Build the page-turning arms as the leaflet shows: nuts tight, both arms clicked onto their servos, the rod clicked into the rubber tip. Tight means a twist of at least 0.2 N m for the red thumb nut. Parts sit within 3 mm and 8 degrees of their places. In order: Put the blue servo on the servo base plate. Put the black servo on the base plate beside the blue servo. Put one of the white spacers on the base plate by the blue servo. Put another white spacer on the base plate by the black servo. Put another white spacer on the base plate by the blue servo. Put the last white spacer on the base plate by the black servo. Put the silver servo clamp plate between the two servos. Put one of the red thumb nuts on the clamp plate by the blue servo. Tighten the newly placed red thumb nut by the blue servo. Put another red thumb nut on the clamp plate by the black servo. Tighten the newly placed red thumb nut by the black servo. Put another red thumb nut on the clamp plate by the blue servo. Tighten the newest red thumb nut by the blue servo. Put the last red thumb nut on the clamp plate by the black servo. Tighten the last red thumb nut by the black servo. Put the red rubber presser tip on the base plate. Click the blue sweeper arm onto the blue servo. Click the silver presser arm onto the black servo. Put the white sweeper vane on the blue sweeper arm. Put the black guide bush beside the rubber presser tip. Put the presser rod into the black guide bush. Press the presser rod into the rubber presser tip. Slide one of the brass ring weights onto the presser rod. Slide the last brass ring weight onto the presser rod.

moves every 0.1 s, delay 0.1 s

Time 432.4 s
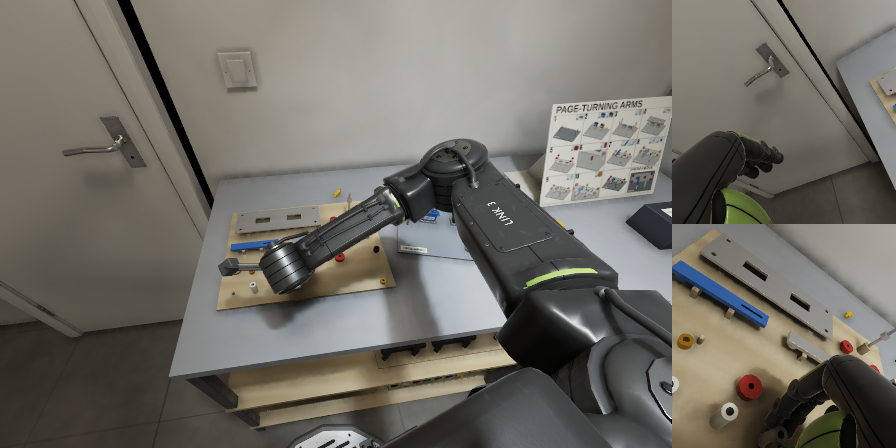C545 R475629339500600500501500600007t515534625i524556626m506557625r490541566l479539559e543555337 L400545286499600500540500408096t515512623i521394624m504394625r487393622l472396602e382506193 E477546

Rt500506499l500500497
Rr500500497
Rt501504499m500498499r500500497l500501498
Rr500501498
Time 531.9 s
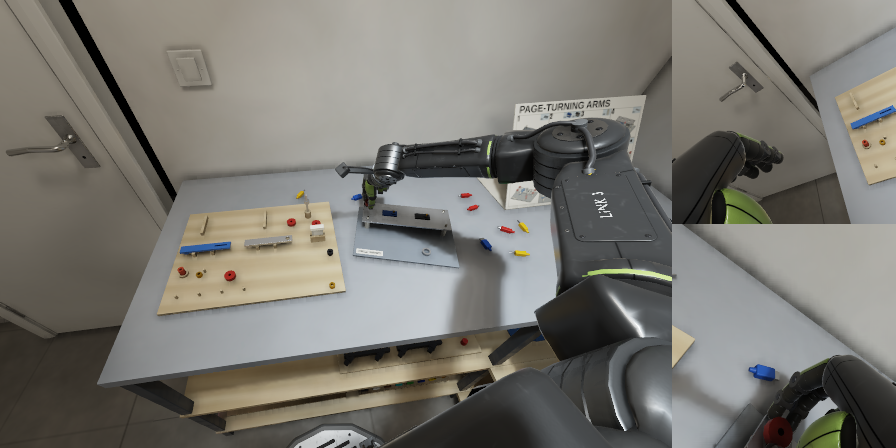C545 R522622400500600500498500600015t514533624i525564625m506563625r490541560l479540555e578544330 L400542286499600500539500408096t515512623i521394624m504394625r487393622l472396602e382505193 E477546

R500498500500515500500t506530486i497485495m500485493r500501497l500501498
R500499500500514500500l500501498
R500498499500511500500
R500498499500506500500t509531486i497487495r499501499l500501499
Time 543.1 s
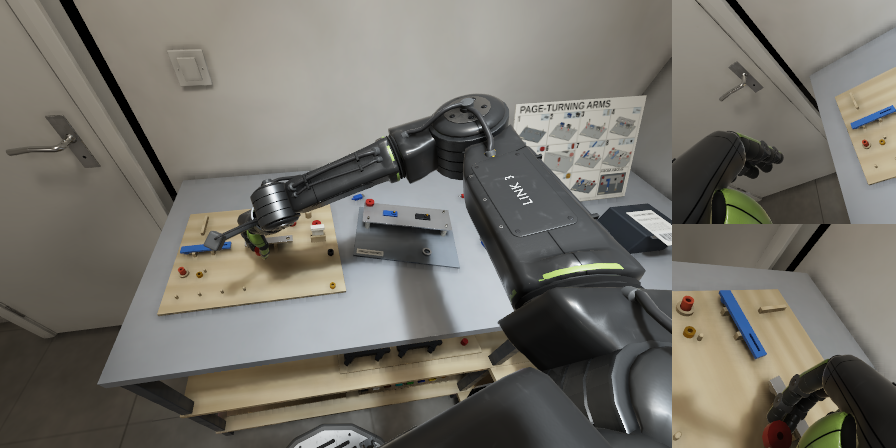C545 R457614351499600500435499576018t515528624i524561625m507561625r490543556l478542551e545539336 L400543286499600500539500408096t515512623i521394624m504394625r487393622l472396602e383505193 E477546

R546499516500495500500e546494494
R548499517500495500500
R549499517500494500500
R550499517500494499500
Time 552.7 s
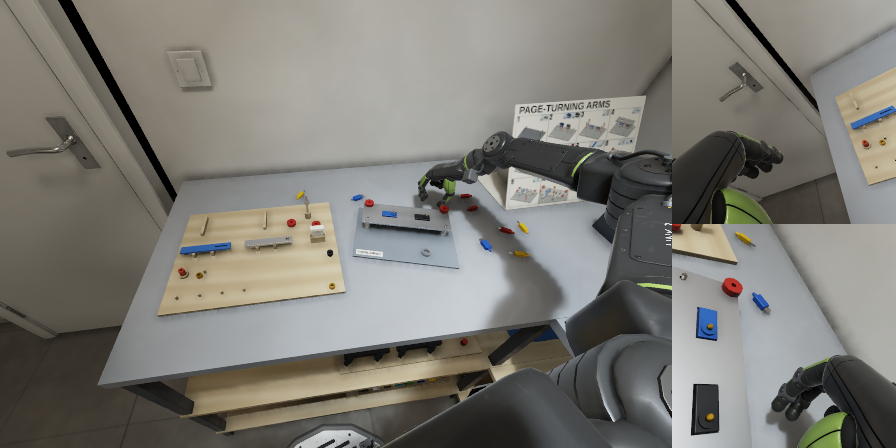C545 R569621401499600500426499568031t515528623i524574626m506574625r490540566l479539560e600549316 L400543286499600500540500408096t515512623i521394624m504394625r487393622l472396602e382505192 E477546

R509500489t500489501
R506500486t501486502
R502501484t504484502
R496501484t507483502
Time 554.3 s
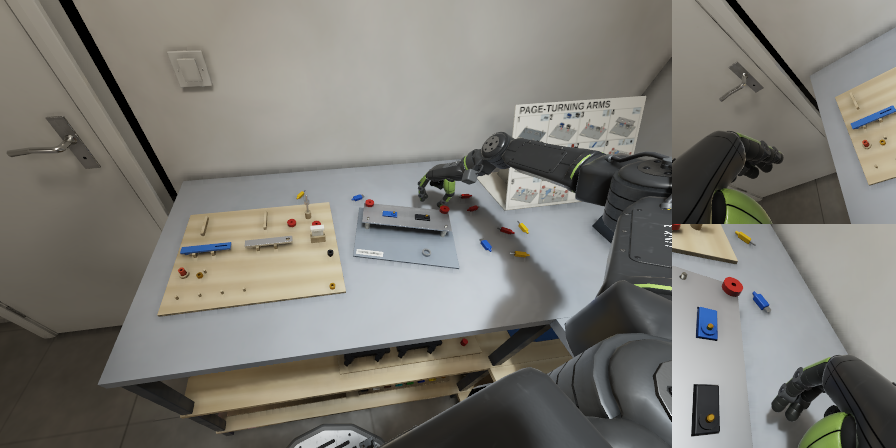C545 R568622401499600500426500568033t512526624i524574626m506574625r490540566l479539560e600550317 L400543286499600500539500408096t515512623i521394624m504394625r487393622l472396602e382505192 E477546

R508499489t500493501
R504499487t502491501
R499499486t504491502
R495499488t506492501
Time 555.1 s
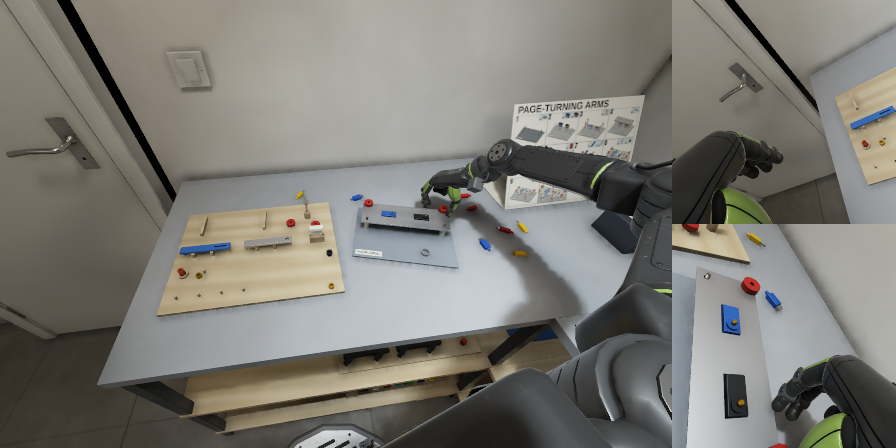C545 R568622394500600500426500568048t514511625i524574626m506574625r490540566l479539560e604549312 L400543286499600500539500408096t515512623i521394624m504394625r487393622l472396602e382506193 E477546

R489498509t504510499
R495498511t500511499
R500498512t497510499
R505498510t495508499
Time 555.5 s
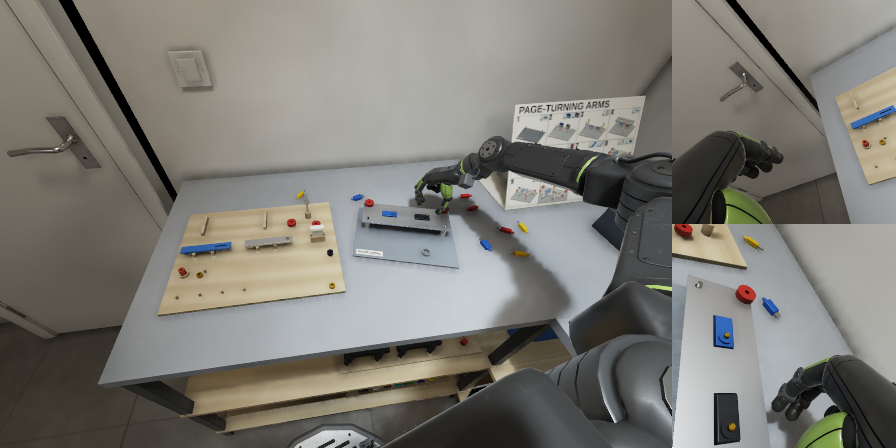C545 R565622398499600500426500568040t522519624i524574626m506574625r490540566l479539560e601549315 L400543286499600500540500408096t515512623i521394624m504394625r487393622l472396602e382505193 E477546

R510499507t494504500
R512499503t494500500
R512499498t494496501
R512499493t494493501
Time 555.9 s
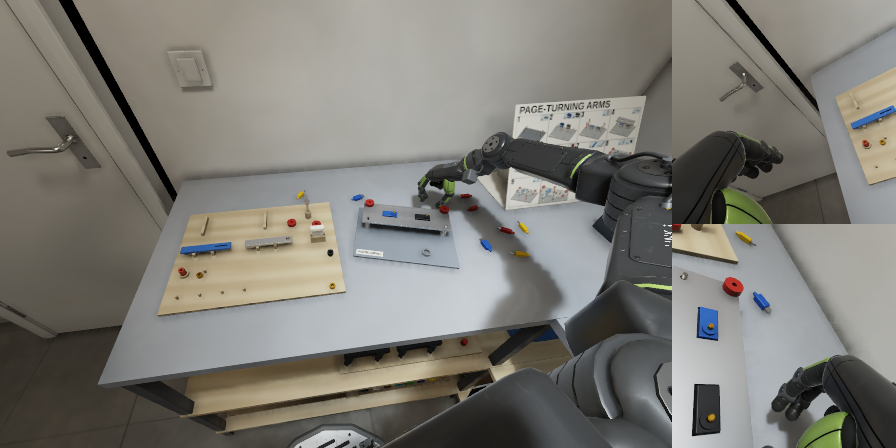C545 R568622401499600500426499568030t517529623i524574626m506574625r490540566l479539560e599550317 L400543286499600500539500408096t515512623i521394624m504394625r487393622l472396602e382505193 E477546

R510500489t496491501
R505500487t499487502
R500500485t502485502
R495500485t506485502
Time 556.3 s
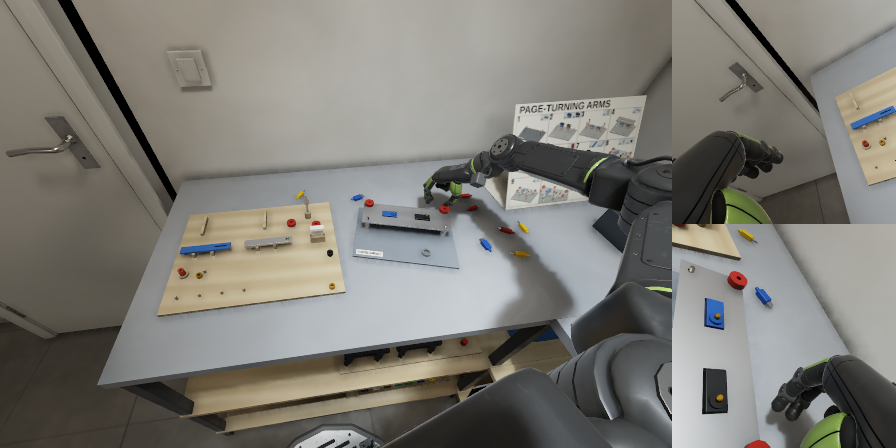C545 R571621398499600501426499568032t507527623i524574626m506574625r490540566l479539560e602550313 L400543286499600500540500408096t515512623i521394624m504394625r487393622l472396602e382505192 E477546

R489499488t510489502
R486498494t511496501
R486498500t509502501
R488499505t505505500
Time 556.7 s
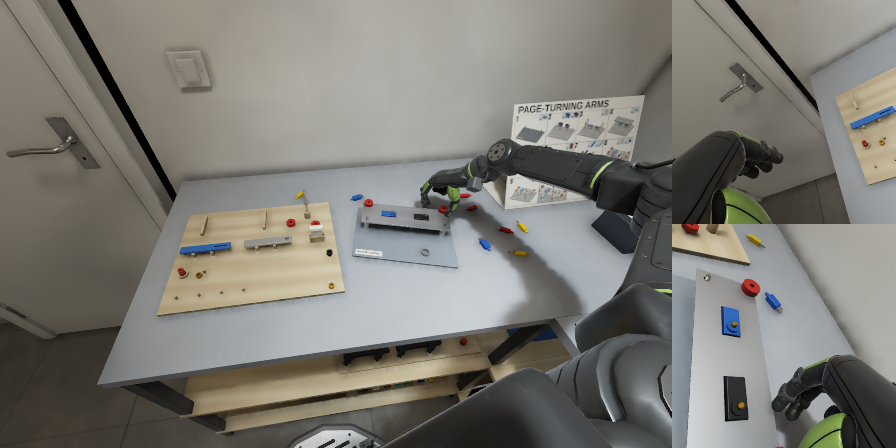C545 R567622394500600500426499568049t516510625i524574626m506574625r490540566l479539560e604549312 L400543286499600500539500408096t515512623i521394624m504394625r487393622l472396602e382506193 E477546

R492499508t502507500
R497499510t499507499e491498510
R501499511t496507499
R506499510t495506499
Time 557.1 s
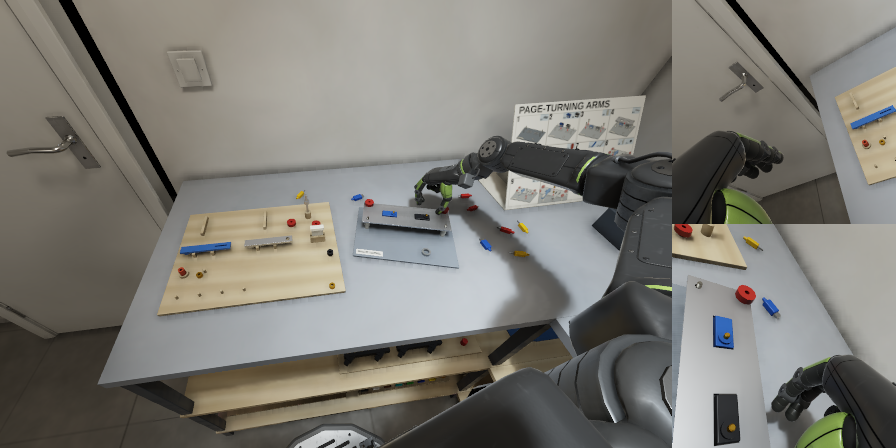C545 R564622398499600500426500568042t523517625i524574626m506574625r490540566l479539560e601549315 L400543286499600500539500408096t515512623i521394624m504394625r487393622l472396602e382505193 E477546

R511499507t493504500
R513499503t491501500
R514500498t490497500
R513501493t491494501
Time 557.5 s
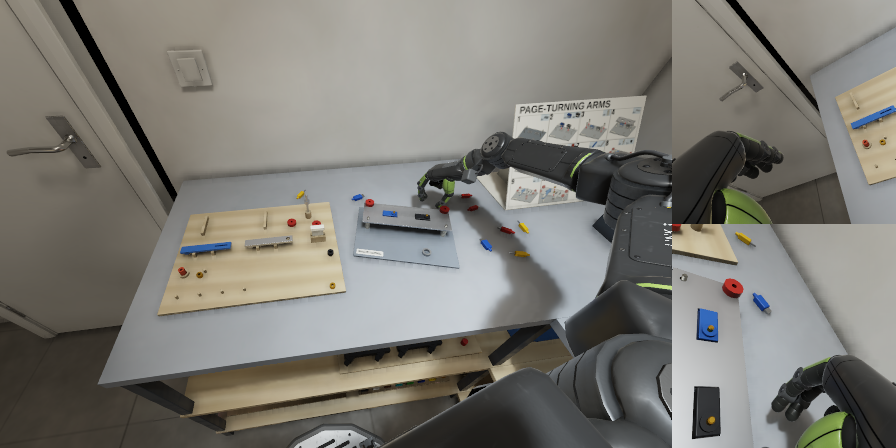C545 R568621401499600500426499568032t518527623i524574626m506574625r490540566l479539560e600550317 L400543286499600500539500408096t515512623i521394624m504394625r487393622l472396602e382505193 E477546

R511501489t494491501
R507501486t498488502
R501500485t502487502
R495500486t505488502
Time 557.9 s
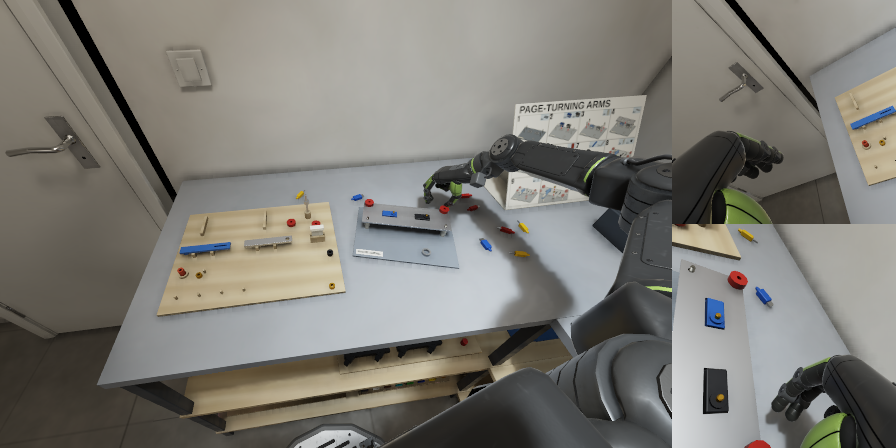C545 R571622397499600501426499568035t506524623i524574626m506574625r490540566l479539560e602549314 L400543286499600500540500408096t515512623i521394624m504394625r487393622l472396602e382505192 E477546

R490499489t509492501
R487498494t511498501
R486498499t510503500
R487499504t508507500
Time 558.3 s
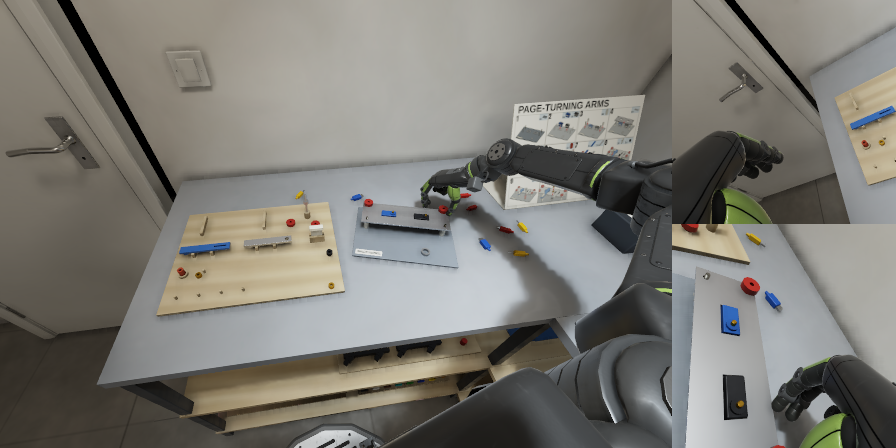C545 R567622395500600500426500568050t513509625i524574626m506574625r490540566l479539560e604549312 L400543286499600500539500408096t515512623i521394624m504394625r487393622l472396602e382505193 E477546

R490499508t505510499
R494498508t501512499
Rt498512499
Rt496509499
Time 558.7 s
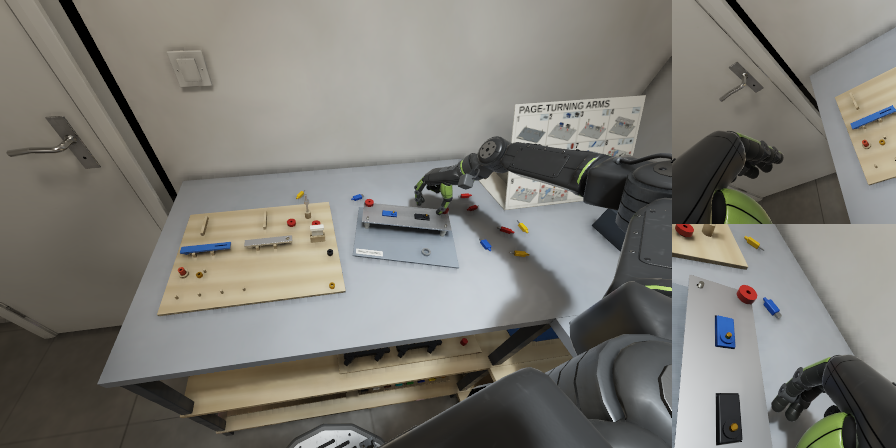C545 R564622397499600500426500568042t521517624i524574626m506574625r490540566l479539560e602549315 L400543286499600500540500408096t515512623i521394624m504394625r487393622l472396602e382505193 E477546

Rt495505500
Rt496502500
Rt496500500
Rt497498500
R501499499t497497500
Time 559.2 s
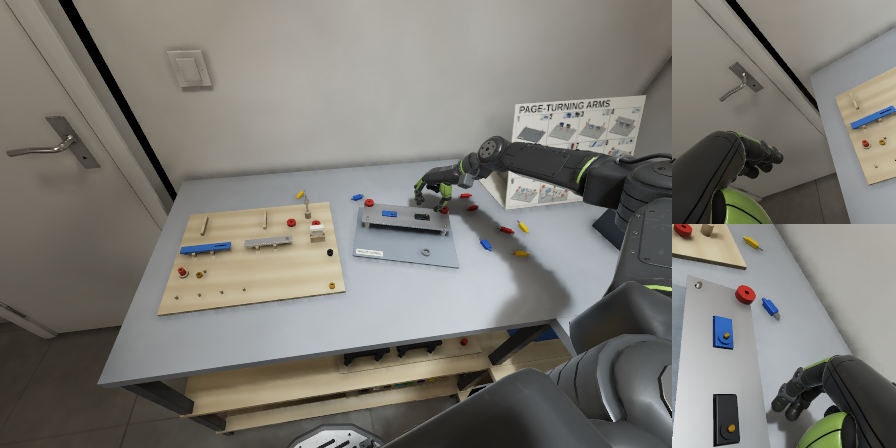C545 R564622397499600500426499568034t516525624i524574626m506574625r490540566l479539560e602549315 L400543286499600500539500408096t515512623i521394624m504394625r487393622l472396602e382505193 E477546

Rt497496501
Rt497495501
Rt497494501
hold
R502499500t496493500
R504499504t496493500
R506499507t496492500
R510500507t494492500
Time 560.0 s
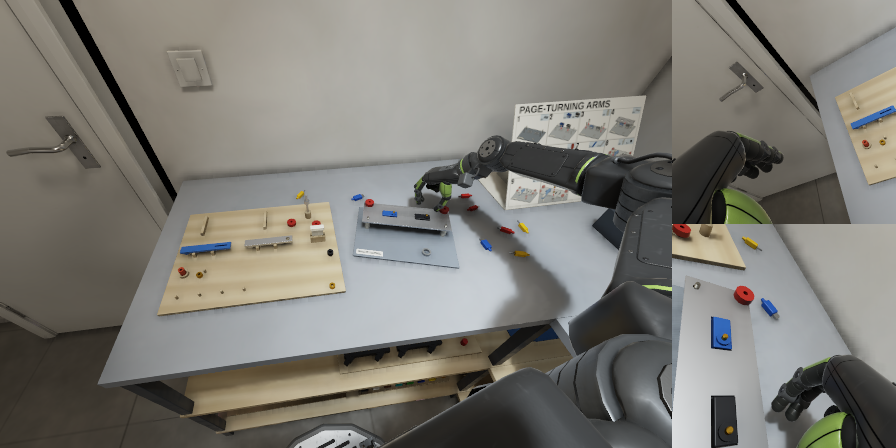C545 R564622398499600500426499568036t517523624i524574626m506574625r490540566l479539560e601549315 L400543286499600500539500408096t515512623i521394624m504394625r487393622l472396602e382505193 E477546

R513500505
R515500500t493491501
R515501494t495489501
R512501490
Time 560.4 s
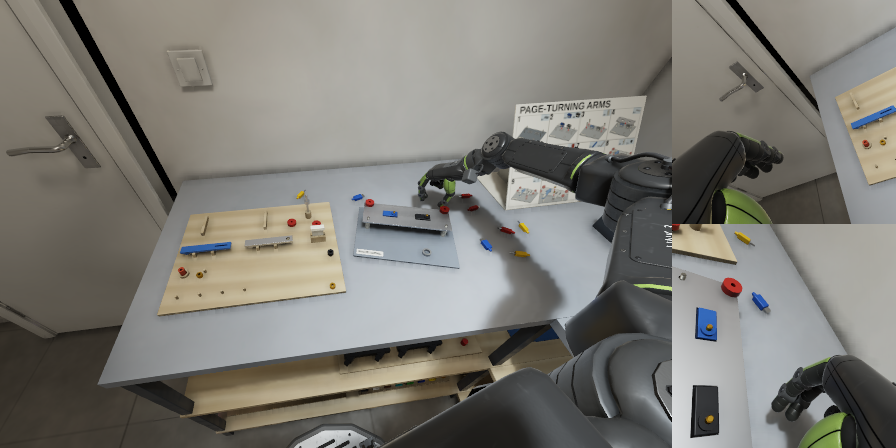C545 R569621401499600501426499568036t511523624i524574626m506574625r490540566l479539560e601550315 L400543286499600500539500408096t515512623i521394624m504394625r487393622l472396602e382505192 E477546

R506500487t502490501
R500498487t504497500
R496498489t505504500e507494494
R492499491t504506500
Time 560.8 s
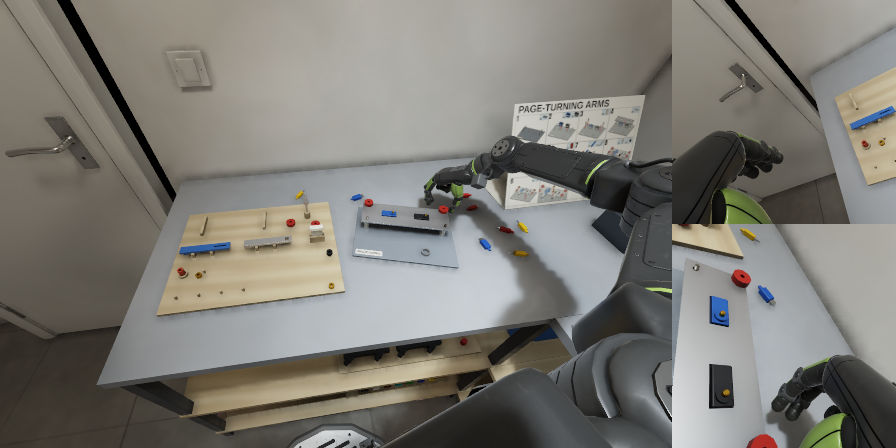C545 R571622397499600500426499568046t511513625i524574626m506574625r490540566l479539560e603550313 L400543286499600500539500408096t515512623i521394624m504394625r487393622l472396602e382505193 E477546

R490498494t503507500
R487498498t504508500
R486498502t504510499
R487498507t503512499
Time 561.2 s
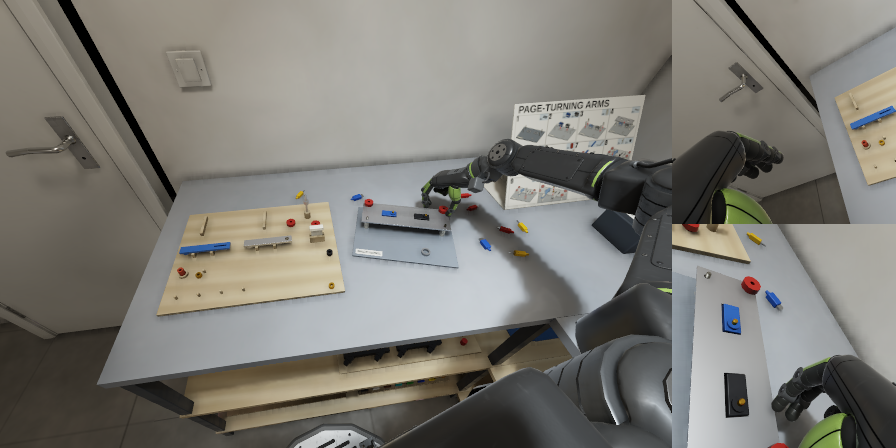C545 R568622394500600500426500568046t514512625i524574626m506574625r490540566l479539560e604549312 L400543286499600500539500408096t515512623i521394624m504394625r487393622l472396602e382505193 E477546

R491498511t501513499
R497498513t498512499
R502499512t496508499
R501500509t496502499
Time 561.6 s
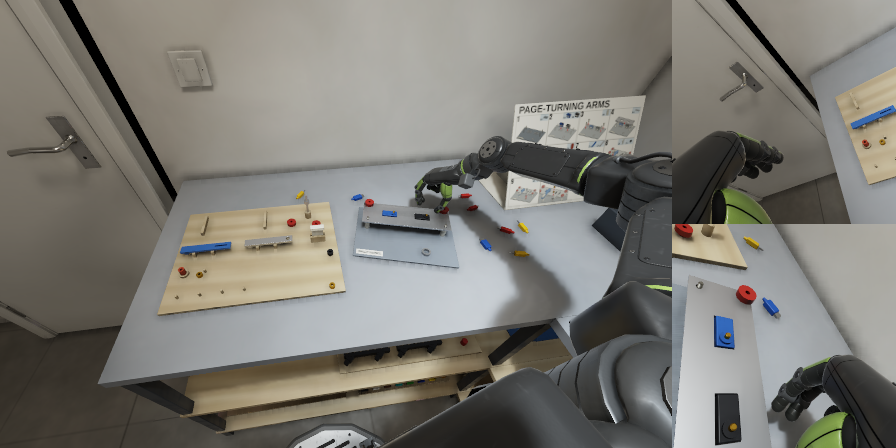C545 R565622399499600500426499568034t518525624i524574626m506574625r490540566l479539560e600549316 L400543286499600500540500408096t515512623i521394624m504394625r487393622l472396602e382505193 E477546

R497497505t498496500
R497490502t499494501
R500484498t500494501
R509488490
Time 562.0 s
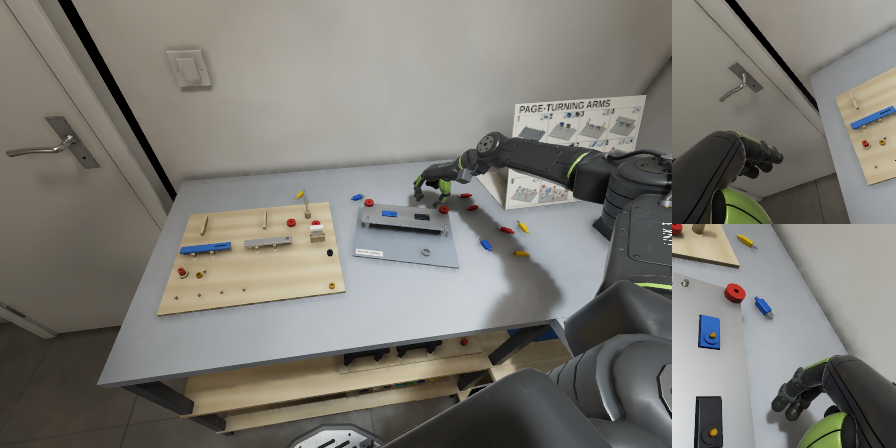C545 R564621401499600500426499568035t515523624i524574626m506574625r490540566l479539560e599549317 L400543286499600500540500408096t515512623i521394624m504394625r487393622l472396602e382505192 E477546

R517495483
R522499479t500499500
R520501480
R512507487
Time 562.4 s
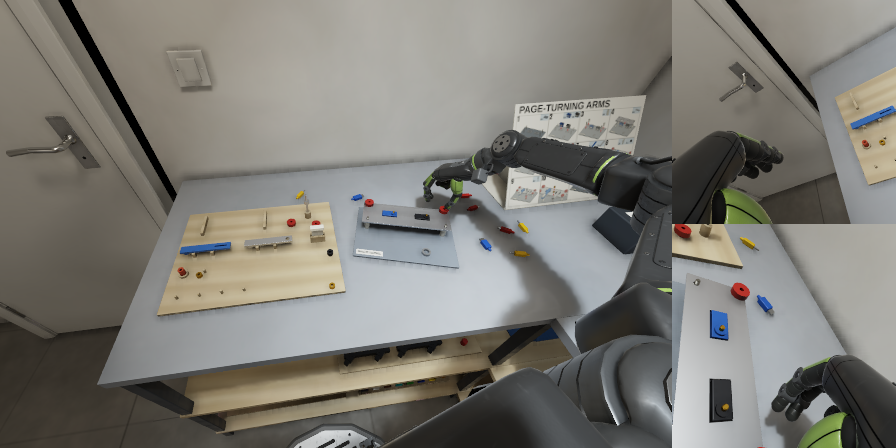C545 R571618395499600500426499568039t515520624i524574626m506574625r490540566l479539560e605548311 L400543286499600500539500408096t515512623i521394624m504394625r487393622l472396602e382505193 E477546

R503513495
R500509499
R499502500
hold
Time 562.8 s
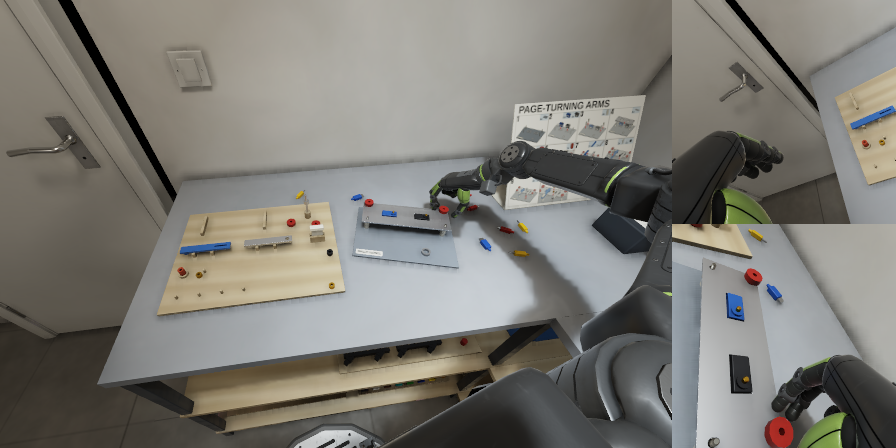C545 R574622392499600500426499568039t515520624i524574626m506574625r490540566l479539560e607549309 L400543286499600500540500408096t515512623i521394624m504394625r487393622l472396602e382505193 E477546

hold
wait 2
R499499499
R498499500
hold
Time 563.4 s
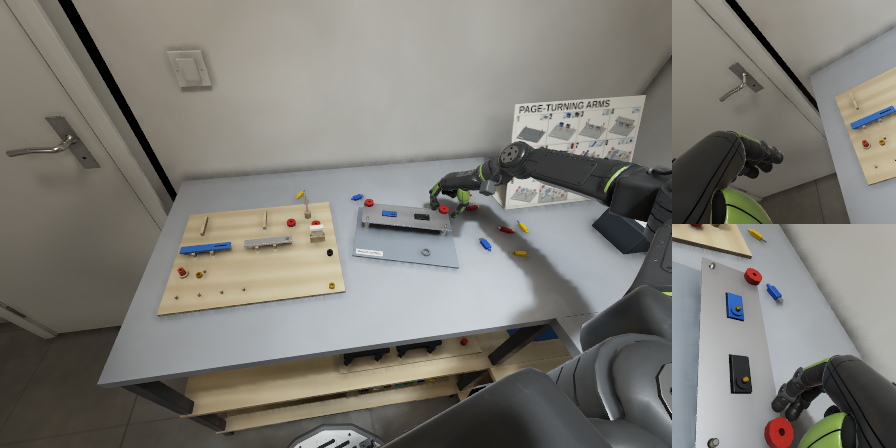C545 R574622392499600500426499568039t515520624i524574626m506574625r490540566l479539560e607550309 L400543286499600500539500408096t515512623i521394624m504394625r487393622l472396602e382505193 E477546

hold
hold
R494498505i500500499
R488497510e490497512
R486497506
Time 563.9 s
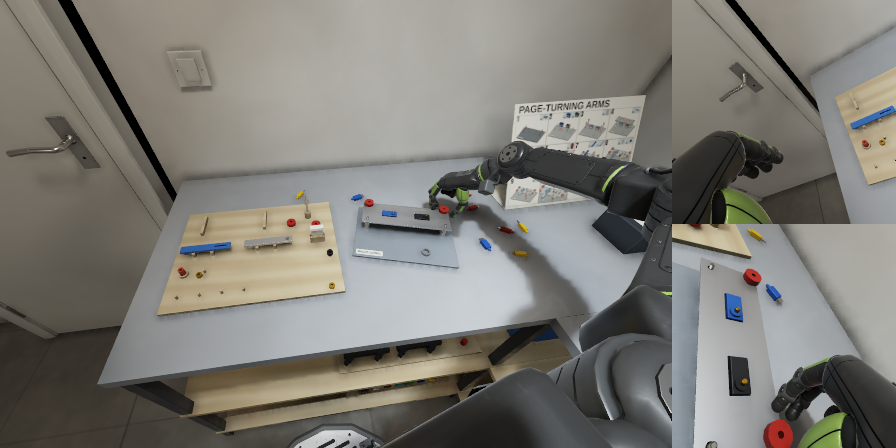C545 R573622393499600500426499568039t515520624i524574626m506574625r490540566l479539560e606550310 L400543286499600500539500408096t515512623i521394624m504394625r487393622l472396602e382505193 E477546

R487497500
R486498499t500507500i500500501
R486498502t501509499
R488498507t501512499
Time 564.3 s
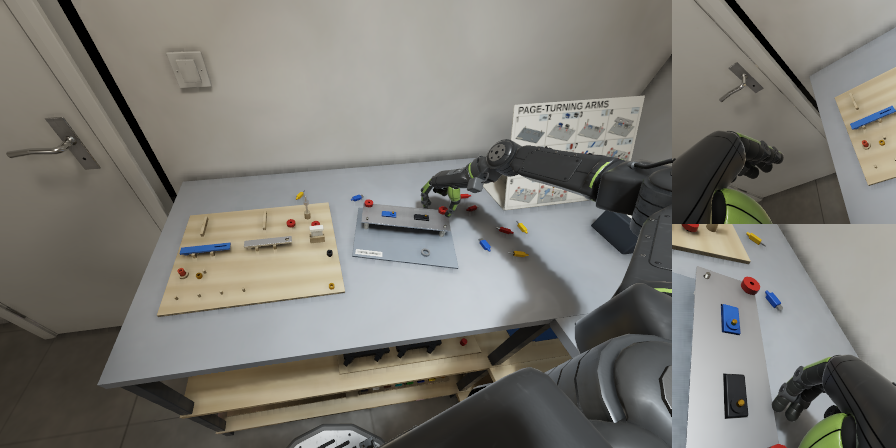C545 R568623394500600500426500568047t514512625i524574625m506574625r490540566l479539560e604549312 L400543286499600500540500408096t515512623i521394624m504394625r487393622l472396602e382506193 E477546

R491498511t500514499
R496498514t497515498
R503498513t494513498
R509499510t493508498
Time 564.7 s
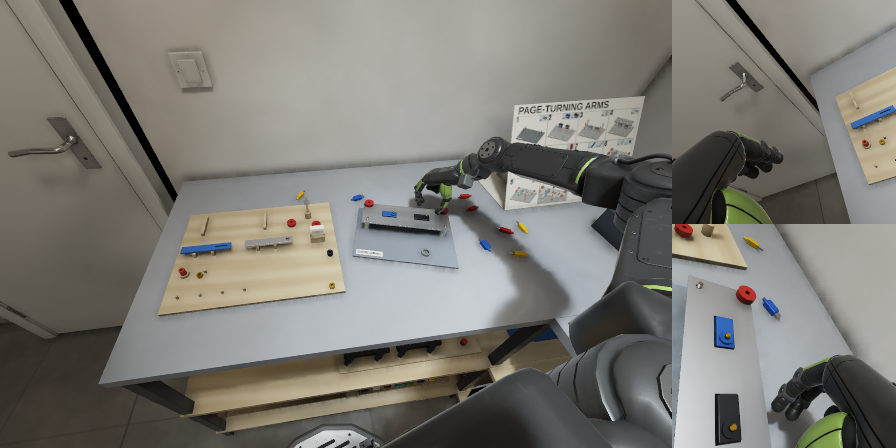C545 R564622398499600500427500568038t521520625i524574626m506574625r490540566l479539560e601550316 L400543286499600500540500408096t515512623i521394624m504394625r487393622l472396602e382506193 E477546

R510499504t498498500
R510498499t500494501
R511498495t501493502
R510499491t501492502
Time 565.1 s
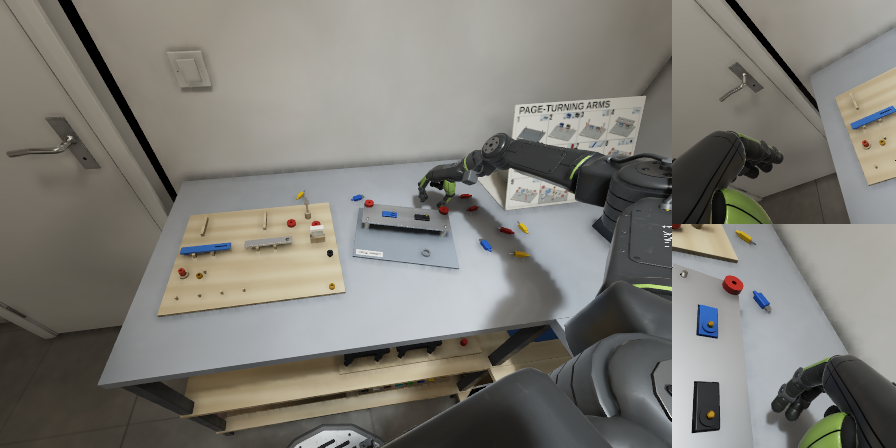C545 R568622401499600500426499568032t514527623i524574626m506574625r490540566l479539560e599551316 L400543286499600500540500408096t515512623i521394624m504394625r487393622l472396602e382505192 E477546

R506500488t502490502
R503500486t503486502
R501501483t505482502
R506501481t508479503
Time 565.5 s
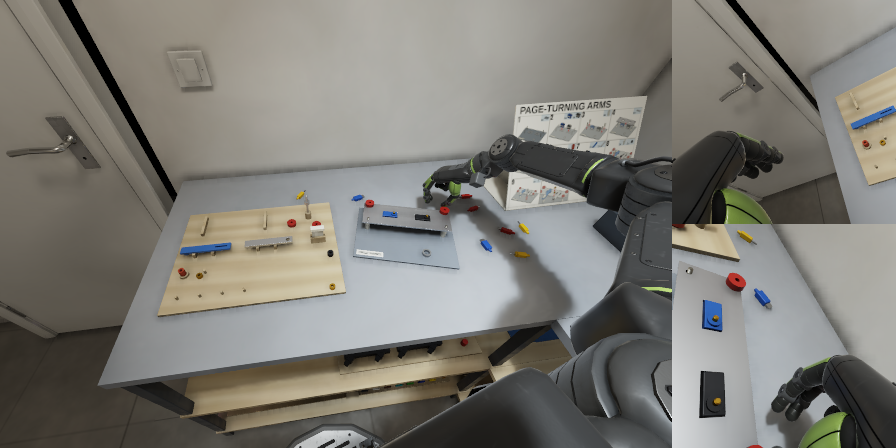C545 R571622398499600501426498567027t510532622i524574626m506574625r490540566l479539560e603550313 L400543286499600500540500408096t515512623i521394624m504394625r487393622l472396602e382506192 E477546

R510501480498498500500t511477503
R509502484498489500500t513476503
R504504490498478499500t515478502e490503510
R500500499500467500500t503499500e476507524
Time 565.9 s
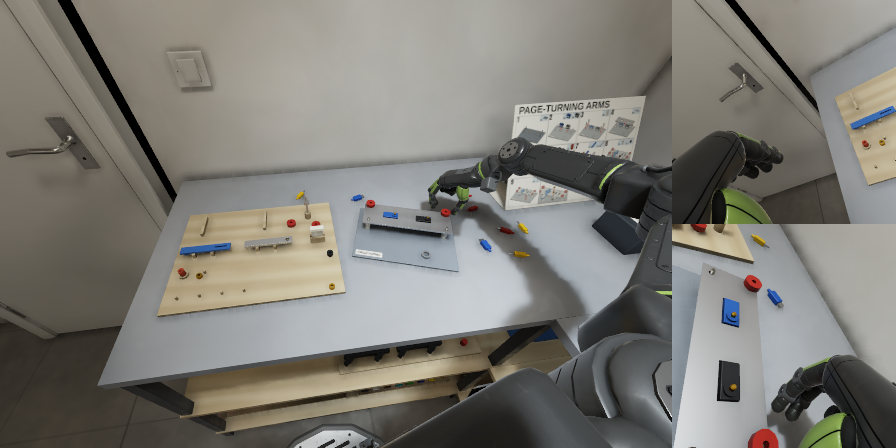C545 R574622392499600500421500562045t516514625i524573626m506574625r490540566l479539560e606550310 L400543286499600500539500408096t515512623i521394624m504394625r487393622l472396602e382506192 E477546

R498498502500460500500t496509500
R498499501500463500500t494512500
R498499499500471501500t496508499
R499499497500484500500t498504499
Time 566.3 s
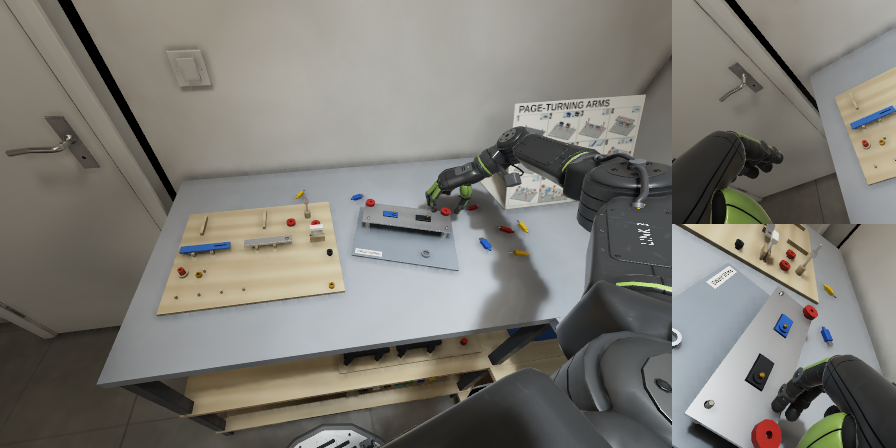C545 R574621393500600500401499514043t517515625i524573626m506574625r490540566l479539560e592554322 L400543286499600500540500408096t515512623i521394624m504394625r487393622l472396602e382505192 E477546

R500498497500494500500
hold
R500499499
hold
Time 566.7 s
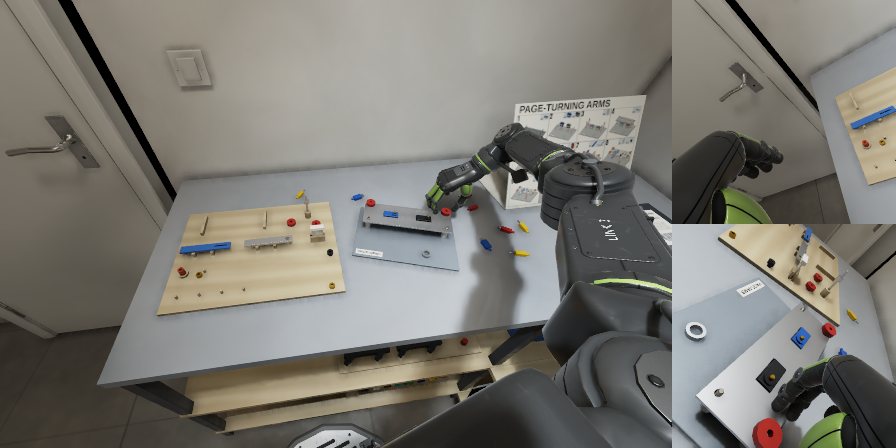C545 R574621392499600500400499499039t515519624i524573626m506574625r490540566l479539560e586557326 L400542286499600500539500408096t515512623i521394624m504394625r487393622l472396602e382505192 E477546

hold
R501500495500500499500
R503500491t500504500i500493500m500495500
R503499493500501499500
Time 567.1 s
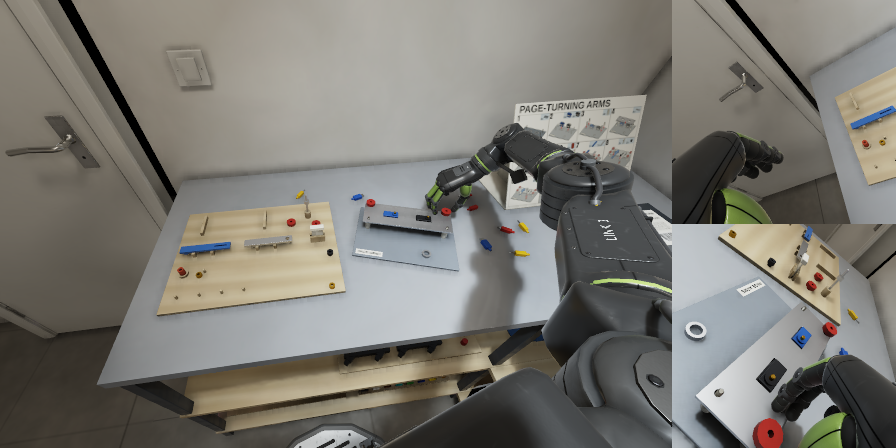C545 R574622392499600500400499499039t515519624i524573626m506574625r490540566l479539560e587557325 L400543286499600500540500408096t515512623i521394624m504394625r487393622l472396602e382505192 E477546

Rt500504500i500493500m500495500
R500499499500500500500t500504500i500493500m500495500
Rt500504500i500493500m500495500
Rt500504500i500493499m500495500
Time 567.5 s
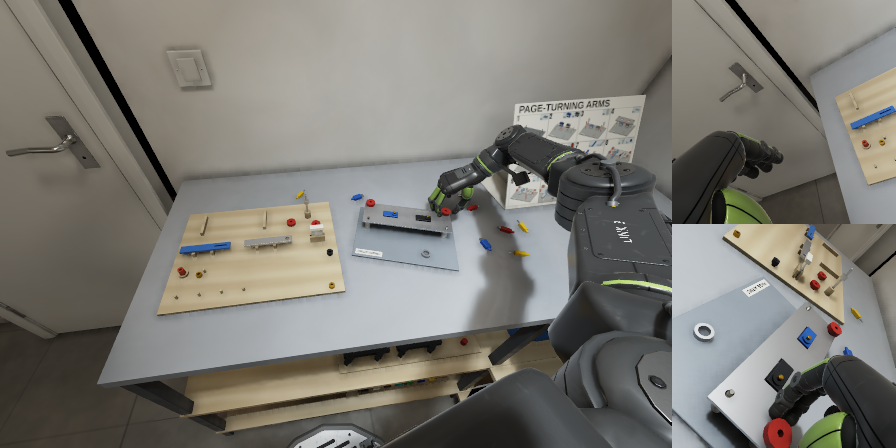C545 R574622391500600500400500499028t515524624i524566626m506568625r490540566l479539560e589556324 L400543286499600500539500408096t515512623i521394624m504394625r487393622l472396602e382505193 E477546

Rt500504500i499499499m500495500
Rt500504500i499500499m500495500
Rt500502500m500495500
Rt501506498i499493498m500497498r500500499l500500499
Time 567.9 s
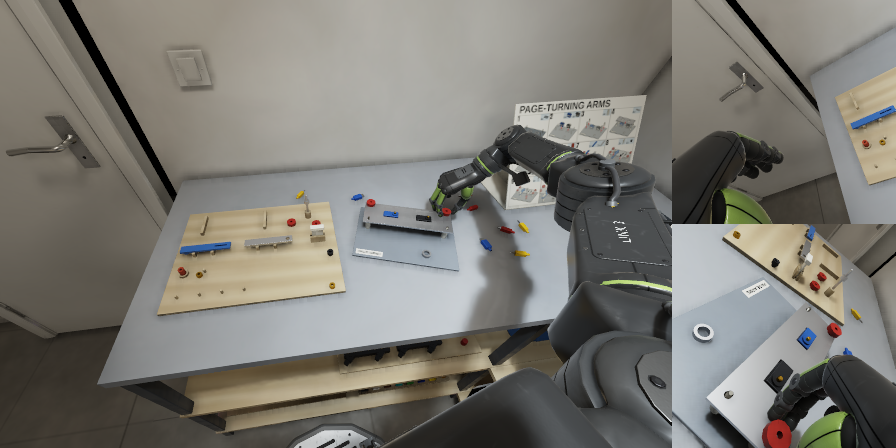C545 R574622390500600500400500499020t515528624i524564626m506563626r490540566l479539560e589556324 L400543286499600500540500408096t515512623i521394624m504394625r487393622l472396602e382505193 E477546

Rt502518494i498487496m499491495r500500497l500500498
Rt503528489i497482494m499486493l500500497
Rt503530488i497482494m499485493r500500497
Ri497482493r500500497l501500497
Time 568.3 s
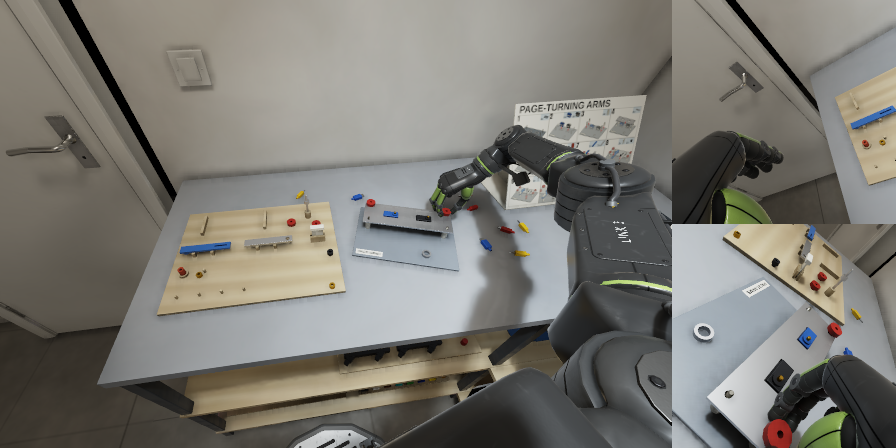C545 R575622390500600500400500499016t515530624i524562625m506561625r490540564l479539558e589556324 L400543286499600500540500408096t515512623i521394624m504394625r487393622l472396602e382505193 E477546

R500499499500501500500r500500497
R500499500500504500500i497482493r500500497l501501498
R500499500500508500500r500500497l500500498
R500499500501512500500
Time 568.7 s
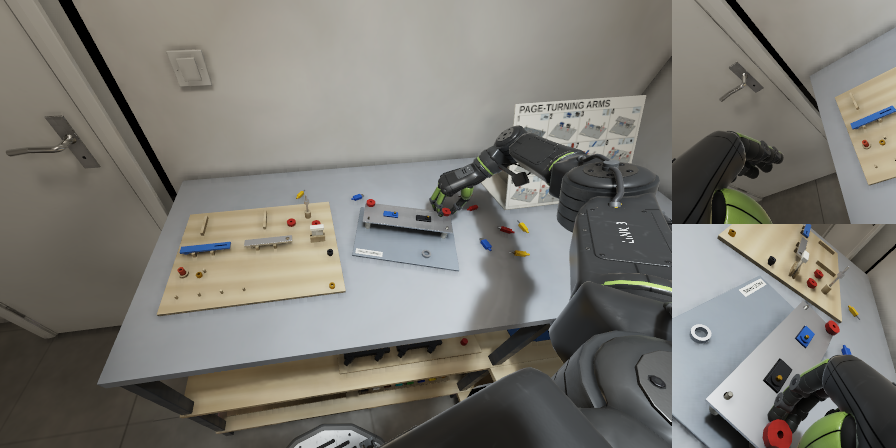C545 R574622390500600499400500503016t514530624i524562625m506561625r490540560l479540555e590556323 L400543286499600500539500408096t515512623i521394624m504394625r487393622l472396602e382505193 E477546

R500498501501516500500t505529488r500501497l500500498
R500498502500517500500
R499498502500517500500
R499498503501517500500t507529488r499501499l500501499
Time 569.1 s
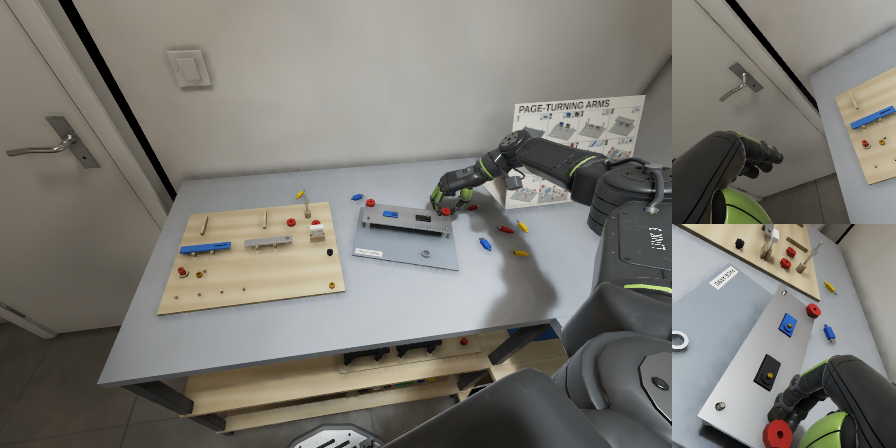C545 R574622391500600499403500526015t512531624i524561625m506561625r491541557l479540552e597554319 L400543286499600500539500408096t515512623i521394624m504394625r487393622l472396602e382505193 E477546

R499498503501516500500
R499498504501514500500
R498498504501512500500t509530488r500501499l500501499
hold
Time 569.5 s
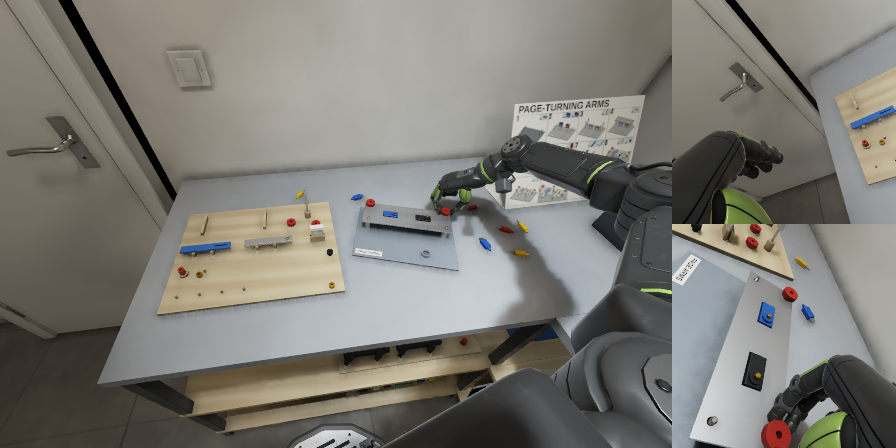C545 R574622391500600499411500546015t512530624i524561625m506560624r490542557l478541552e603552314 L400542286499600500539500408096t515512623i521394624m504394625r487393622l472396602e382505193 E477546

hold
hold
R498498502501505500500
R498498502501509500500
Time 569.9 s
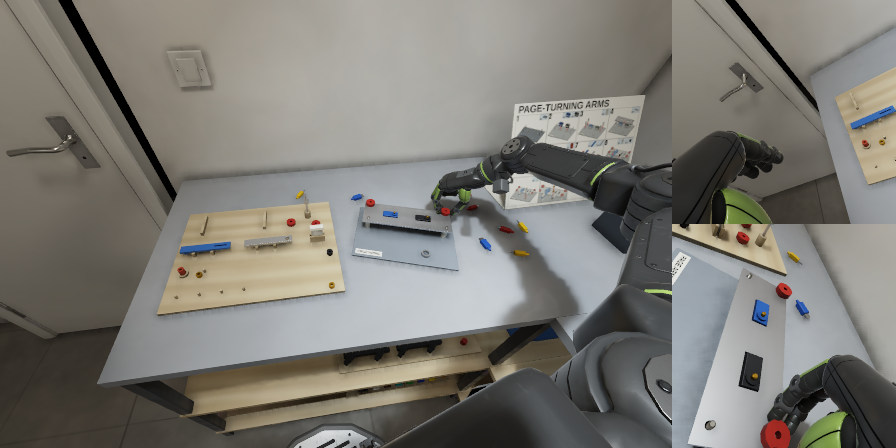C545 R574622391500600499413500549015t513530624i524561625m506559624r490542556l478541551e604552313 L400542286499600500539500408096t515512623i521394624m504394625r487393622l472396602e382505193 E477546

R498498502501512500500
R498498502501513500500
R498498503501512500500t509531487m499489495r500501500
R498498503500510500500
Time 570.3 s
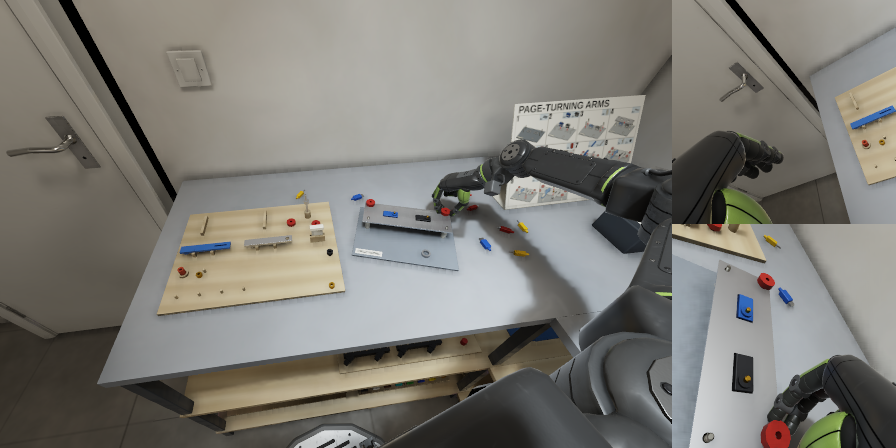C545 R574622391500600500423500563015t512530624i524560625m506559624r490542556l478541551e607551310 L400542286499600500539500408096t515512623i521394624m504394625r487393622l472396602e382505193 E477546

R498498502500506501500
R498498502501503501500
Rt511531487
hold
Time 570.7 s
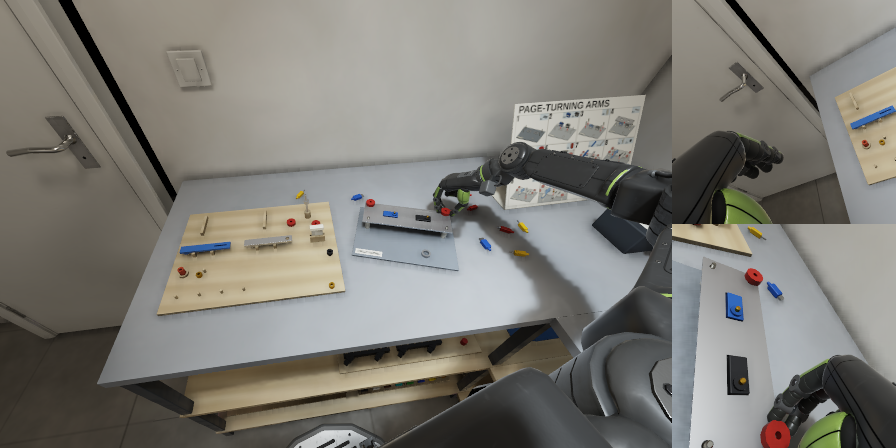C545 R574622391500600500427500569015t512530624i524560625m505559624r490543556l478541551e608550308 L400542286499600500539500408096t515512623i521394624m504394625r487393622l472396602e382505193 E477546

R497498502500502500500
R497498502500509500500
R497498502501515500500
R496498501501511500500
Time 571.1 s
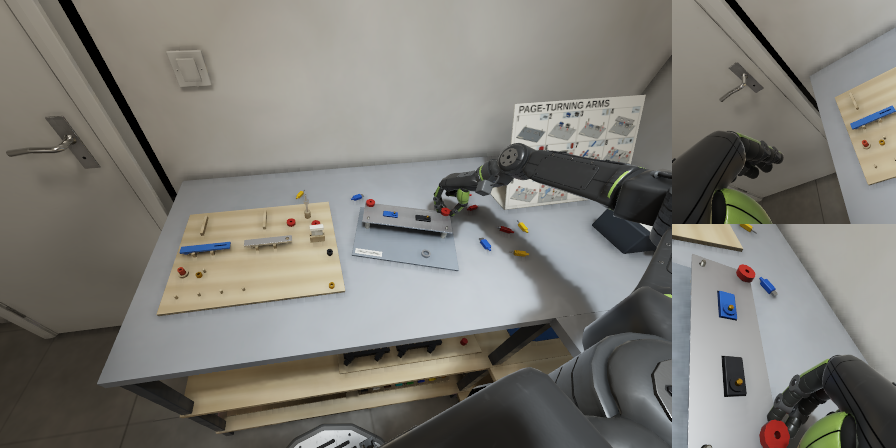C545 R574622391500600500436500577014t512530624i524560625m505557623r490543556l478541551e609550307 L400542286499600500539500408096t515512623i521394624m504394625r487393622l472396602e382505193 E477546

Rt512531487m500493497
hold
hold
R496498501500510500500
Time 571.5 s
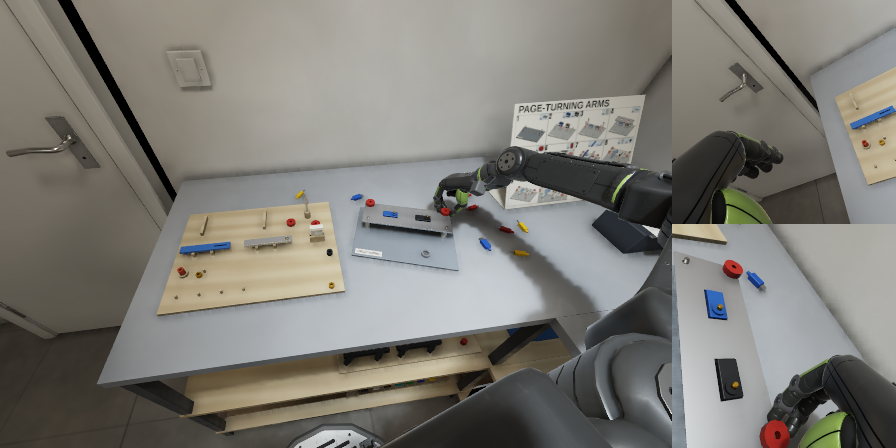C545 R574622391500600500439500579014t511530624i524560625m505557624r490543556l478541551e609549306 L400542286499600500539500408096t515512623i521394624m504394625r487393622l472396602e382505193 E477546

R496498501500517500500t513532486
R496498501501512501500
R496498501501505501500
Rt515532486i497483493
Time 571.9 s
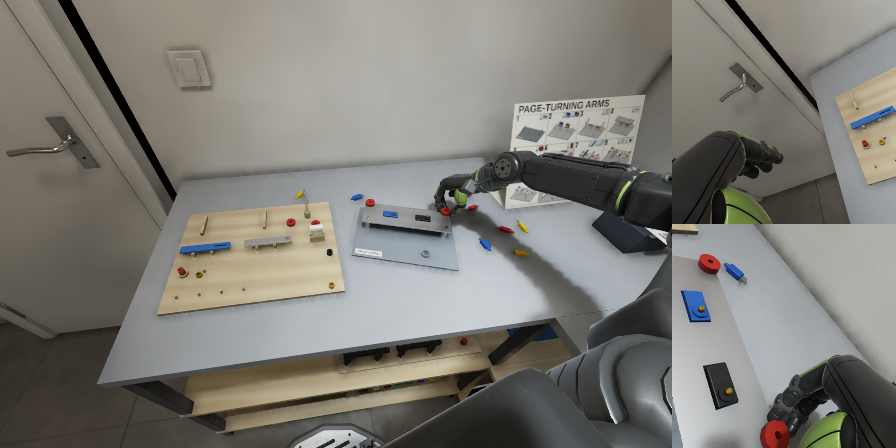C545 R574622391500600500452500588014t511530624i524560625m505557624r490543556l478541551e610549305 L400542286499600500539500408096t515512623i521394624m504394625r487393622l472396602e382505193 E477546

hold
Rt512524492i497487495m500494497
Rt504508498i498496499m500498499
Rt500499500i499501500m500501500
Rt500497500i500504500m500503500
Rt501496500i500506500m500505500
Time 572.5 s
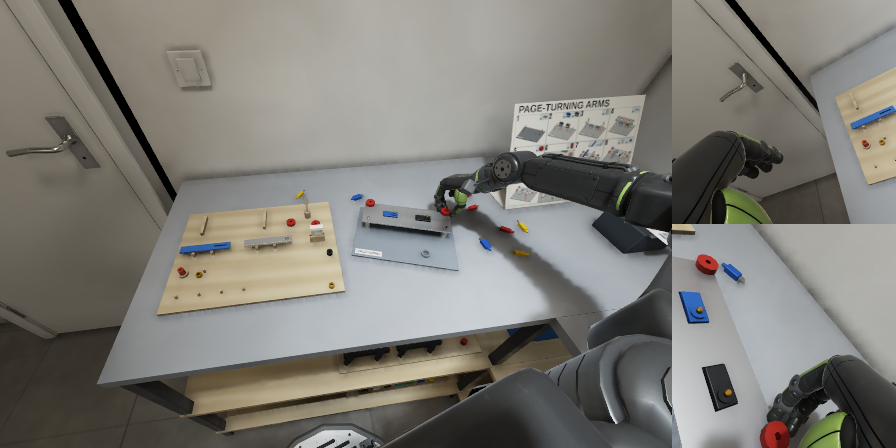C545 R574622391500600500452500588016t509528624i524560625m505558624r490543556l478541551e610549304 L400542286499600500539500408096t515512623i521394624m504394625r487393622l472396602e382505193 E477546

Rt504491500i500513500m500516501r500498503l500500503
Rt506492500i500510500m501514501r500498506l500499503
Rt507493500m501509501r500499504l501498506
Rt503499500r500499502l500499503
